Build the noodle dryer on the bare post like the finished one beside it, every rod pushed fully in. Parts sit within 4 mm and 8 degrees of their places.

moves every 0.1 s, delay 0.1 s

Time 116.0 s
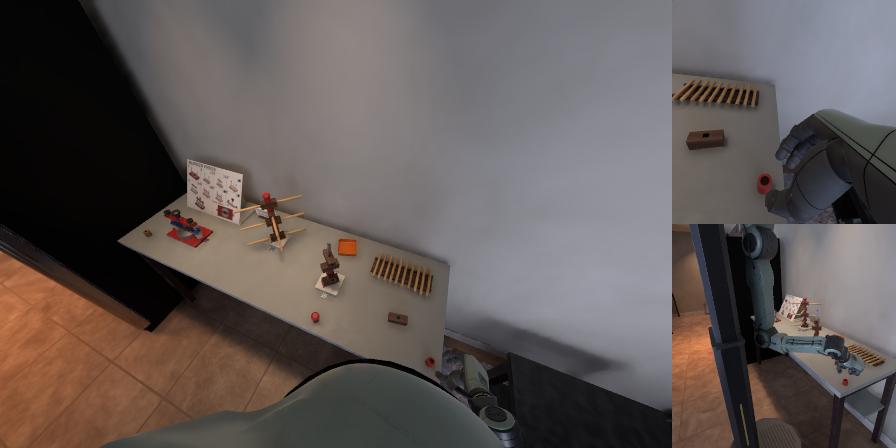C546 R589718293469589533575502567043t519525649i531587650m508587650r486548580e502669243 E523546

R505525496505504503500
R499518504501502500500
R498510504
R499503502
R500500500500500500500
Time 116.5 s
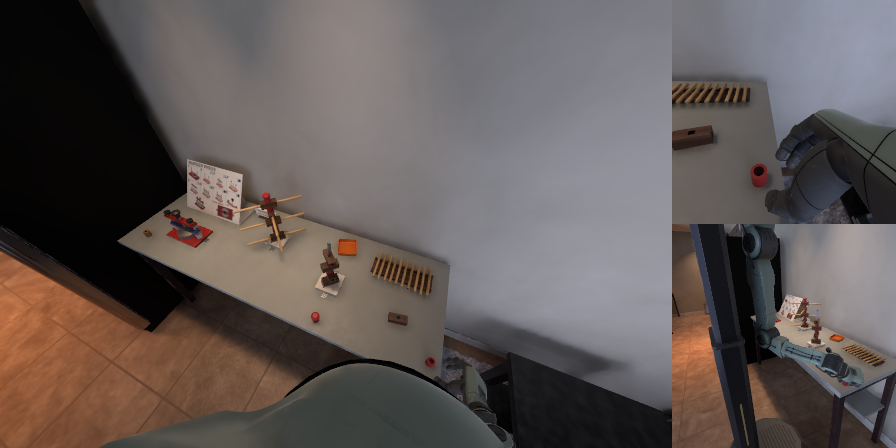C546 R591726293468587538577500564043t519525649i531587650m508587650r486548580e503669243 E523546

R500500500
R500501502
R498507508
R495513515
R493517518
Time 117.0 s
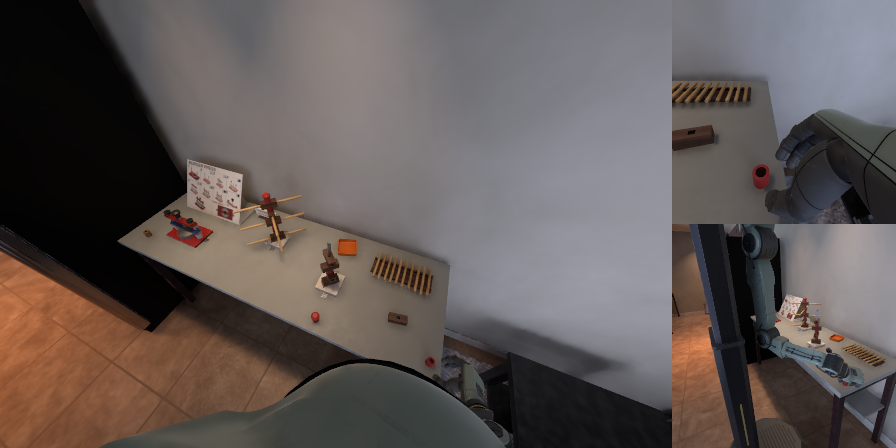C546 R590728295468586538577501564043t519525649i531587650m508587650r486548580e503669243 E523546

R492518517t500502500i500498500m500498500
R492516513t500506500i500495500m500494500
R493512509
R495506505t500505500i500495500m500494500
R498502502t500505500i500495500m500494500
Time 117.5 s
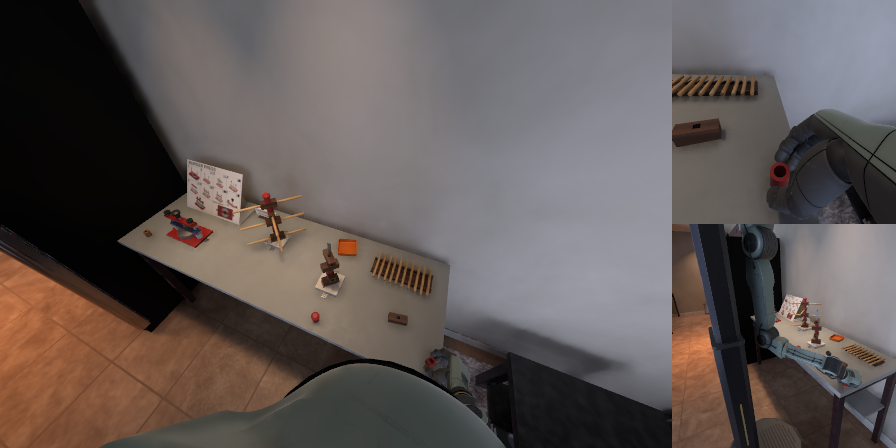C546 R586736303468587538577500564032t519531649i531582650m508581650r486548580e502669243 E523546

Rt500504500i500495500m500495500
Rt500505500i500495500m500494500
Rt500501500i500495500m500498500
Rt500499500i500495500m500499500
Ri500497500
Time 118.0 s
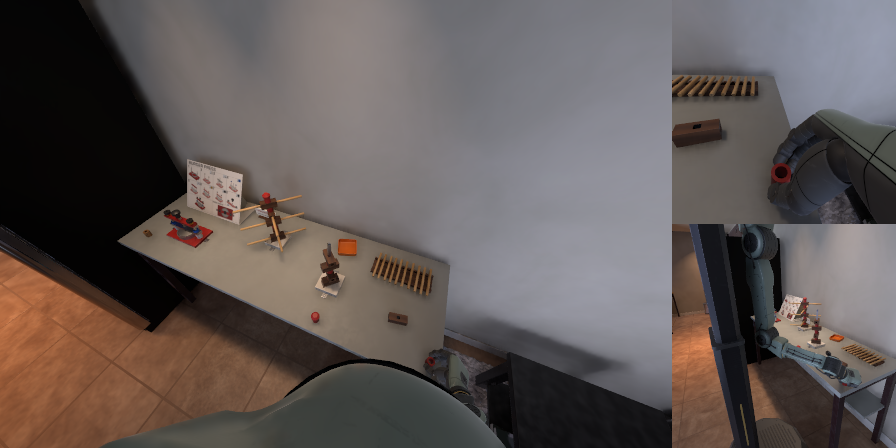C546 R586736303468587539577500564024t520534649i531576650m508577650r486548580e502669243 E523546

Rt500508498i499499499m500496498r500500499
Rt501513497i499498499m499494498r500500497
Rt501516496i499495498m499493498r500500496
R500499500
R501490500500499500500i499494498m500493498r500500497
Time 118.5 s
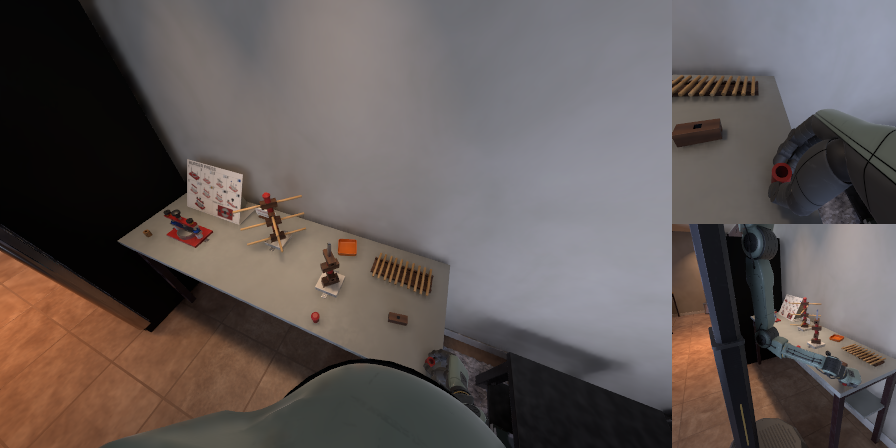C546 R586736303468587539577500564021t520536648i531575650m508577650r486548576e502669243 E523546

R500480503501497500500t501511498m500494498r500500497
R492471515502493501500t501509498i499496499m500495498r500500497
R483466528502489501500r500501497
R475463536503486501500r500501497
R469463539503484502500t501511497i499495499m500494498r500501497
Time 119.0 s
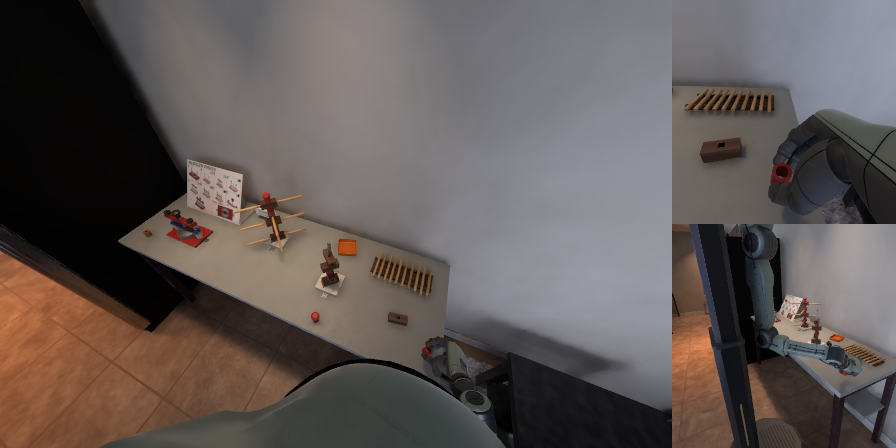C546 R579721313462585536566499575021t519536649i531575650m508576650r486549571e502669243 E523546

R465463539503483502500t501512497i499494499r500501497
R463463539503482501500t501513496i499493498
R462464538503482501500t501513497r500501498
R461464538503482501500r500502498
R461464538503483501500i499494498m500493497
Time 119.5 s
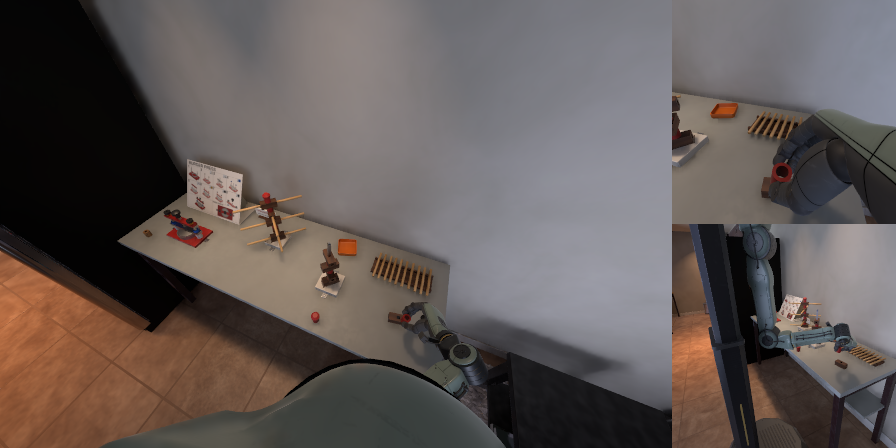C546 R561703332452584525542496591021t519536649i531575650m508576650r486551568e506669244 E523546

R461463538502483500500
R461463537502483499500
R461463538503484499500
R460464538503485499500
R460464538503485499500
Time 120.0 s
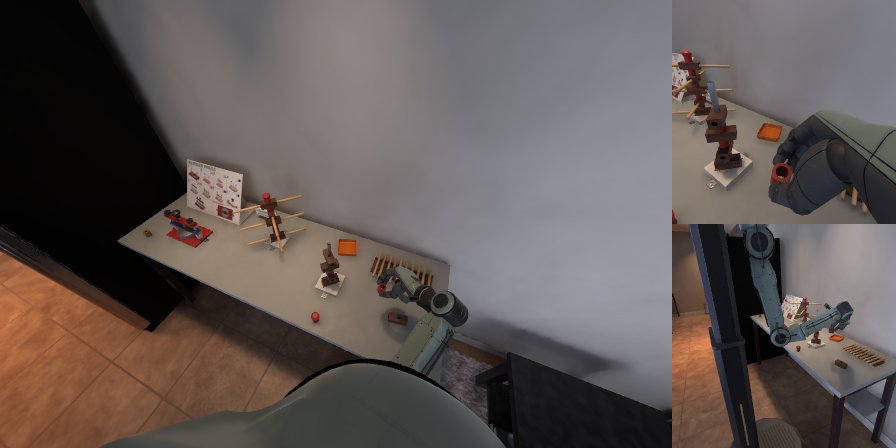C546 R537681354448585511509492599021t519536649i531575650m508576650r486552567e515667257 E523546

R459463537503486498500
R457464536503487498500
R455464535503487498500
R454466533502487498500
R452467532501487498500
